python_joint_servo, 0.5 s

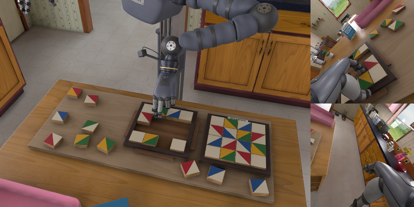R joints 102 49 -79 124 72 -92 73, 484 -157 263, 0 0 -100, 100 0 0, 96, tips 15 -12 123, 21 106 124, 4 106 125, -13 107 122, -28 104 102. L joints 97 101 -119 136 34 -69 83, 367 434 48, -2 4 -100, -84 -55 0, 52, tips 15 -12 125, 24 -80 126, 7 -80 126, -10 -42 58, -22 -41 53. Torso joints 757. Base. Camera 873 974 754, -49 -55 -68, -75 67 0
right.servo_j([1.774, 0.864, -1.386, 2.167, 1.248, -1.601, 1.273])
right.gripper.move(0.096)
right.move_thumb(0.015, -0.012, 0.123)
right.move_index(0.021, 0.106, 0.124)
right.move_middle(0.004, 0.106, 0.125)
right.move_ring(-0.013, 0.107, 0.122)
right.move_little(-0.028, 0.104, 0.102)
left.servo_j([1.687, 1.756, -2.077, 2.378, 0.592, -1.206, 1.444])
left.gripper.move(0.052)
left.move_thumb(0.015, -0.012, 0.125)
left.move_index(0.024, -0.080, 0.126)
left.move_middle(0.007, -0.080, 0.126)
left.move_ring(-0.010, -0.042, 0.058)
left.move_little(-0.022, -0.041, 0.053)
torso.move(0.757)
base.move(0.000, 0.000, 0.000)

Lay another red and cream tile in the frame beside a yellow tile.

right.servo_j([1.773, 0.864, -1.387, 2.165, 1.248, -1.599, 1.271])
left.servo_j([1.713, 1.733, -2.015, 2.404, 0.666, -1.288, 1.440])
left.gripper.move(0.055)
left.move_thumb(0.015, -0.011, 0.125)
left.move_index(0.024, -0.082, 0.125)
left.move_middle(0.007, -0.082, 0.125)
left.move_ring(-0.010, -0.041, 0.063)
left.move_little(-0.021, -0.039, 0.059)
